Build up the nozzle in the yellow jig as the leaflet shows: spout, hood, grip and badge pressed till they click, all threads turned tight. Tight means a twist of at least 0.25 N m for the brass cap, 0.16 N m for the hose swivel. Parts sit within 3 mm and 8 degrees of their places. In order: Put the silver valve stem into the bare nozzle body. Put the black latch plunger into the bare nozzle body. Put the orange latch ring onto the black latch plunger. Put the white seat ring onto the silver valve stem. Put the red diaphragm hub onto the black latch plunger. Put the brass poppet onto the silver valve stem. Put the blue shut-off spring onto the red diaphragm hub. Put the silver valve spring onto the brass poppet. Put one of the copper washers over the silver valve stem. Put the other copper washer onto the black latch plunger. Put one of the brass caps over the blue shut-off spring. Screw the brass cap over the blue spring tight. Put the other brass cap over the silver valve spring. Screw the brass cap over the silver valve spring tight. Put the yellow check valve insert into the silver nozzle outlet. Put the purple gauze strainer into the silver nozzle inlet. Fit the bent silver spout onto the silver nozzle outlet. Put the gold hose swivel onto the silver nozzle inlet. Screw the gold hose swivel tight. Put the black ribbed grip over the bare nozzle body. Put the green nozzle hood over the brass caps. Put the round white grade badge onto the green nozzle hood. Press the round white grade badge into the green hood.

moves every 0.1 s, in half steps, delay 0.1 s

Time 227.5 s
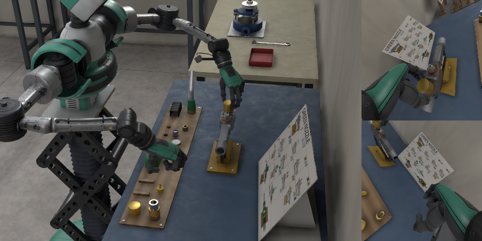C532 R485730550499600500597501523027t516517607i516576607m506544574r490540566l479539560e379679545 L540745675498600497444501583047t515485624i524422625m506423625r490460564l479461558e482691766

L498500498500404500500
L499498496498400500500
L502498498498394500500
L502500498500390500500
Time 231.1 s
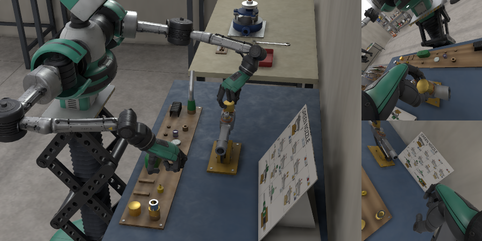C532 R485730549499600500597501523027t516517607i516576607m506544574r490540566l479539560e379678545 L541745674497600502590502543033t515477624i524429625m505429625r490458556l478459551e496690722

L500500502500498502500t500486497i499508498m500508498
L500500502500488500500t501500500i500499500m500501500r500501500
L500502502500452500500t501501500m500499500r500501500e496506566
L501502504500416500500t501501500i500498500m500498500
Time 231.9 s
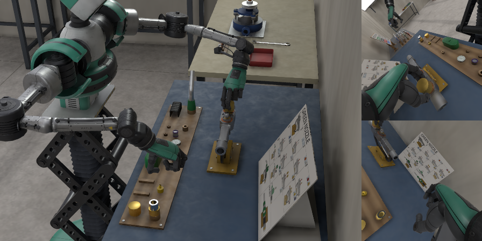C532 R485730550499600500597501523027t516517607i516576607m506544574r490540566l479539560e379678545 L541745675496600501532501595041t516481624i525424626m505424626r490458556l478459551e492692747

L498498498496398499500t499503500r500501507l501502506e458484582
L498498498496406499500i499500500m501500500
L498496498498412498500i500502500m500502500l500500503
L496498499498414500500r500501503l500500503
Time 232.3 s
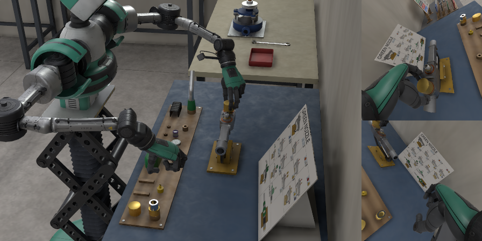C532 R485730550499600500597501523027t516517607i516576607m506544574r490540566l479539560e379678545 L541745675497600498462501592049t515485624i523421626m506421625r490459563l479461557e484689764

L496500499498414500500t500499500m500501500r500500502l500500502
L498500498498410500500r500500502
L501498496500406500500
L501498496500400500500l500500501
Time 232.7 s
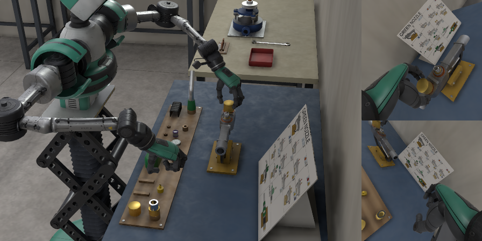C532 R485730550499600500597501523027t516517607i516576607m506544574r490540566l479539560e379678545 L540745675499600496415501553047t515484624i524422626m506422625r490460565l479461559e482688767

L502498498500394500500
L500500498500390500500
L500500498500388500500e542516407
L500500498500414500500
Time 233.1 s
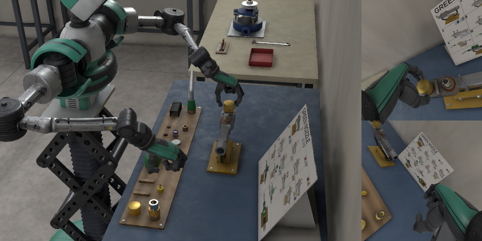C532 R485730550499600500597501523027t516517607i516576607m506544574r490540566l479539560e379678545 L540745674502600496402502481046t515484624i524422626m506422625r490460566l478461560e488692756

L500500498502458502500
hold
hold
hold
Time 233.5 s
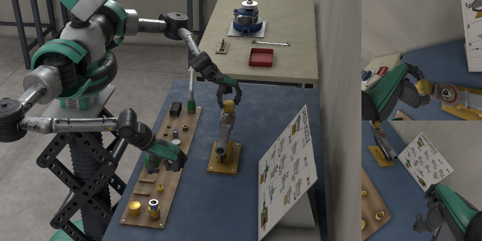C532 R485730549499600500597501523027t516517607i516576607m506544574r490540566l479539560e379679545 L540745674503600498411502454046t515484624i524422626m506422625r490460566l478461560e492693746

Li500501500
L500500500t500495500i500506500m500505500
L500500500500502500500
L500500502500506500500i500506500m500505500
L498500502500516500500t500496500i500501500m500502500
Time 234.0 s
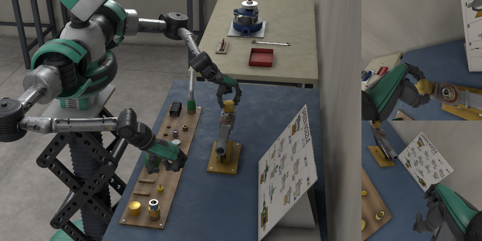C532 R485730549499600500597501523027t516517607i516576607m506544574r490540566l479539560e379679545 L540745674503600498411502455040t515481624i524426626m506426625r490460566l478461560e492693746

L498500500500550500500t500496500m500499500
L500498500500586500500t500490498i499507498m500505498r500500499l501500499
L500498502500606500500t501480495i498513497m500511497r500500497l501500497e462478584
L501498506500608498500t502471490i498518495m500516494
